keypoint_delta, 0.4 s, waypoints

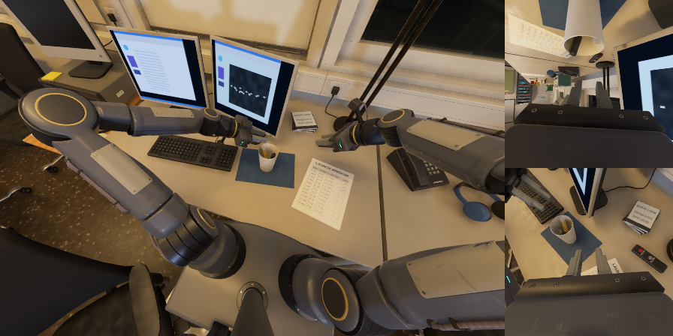R 250 459 402, -44 75 50, 75 0 66, 25. L 41 498 454, 84 51 20, -18 -7 98, 26. Camera 716, 0 85 53, 100 0 0

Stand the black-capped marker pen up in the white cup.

R500500501499500499499500499 L432470531500500499500500499
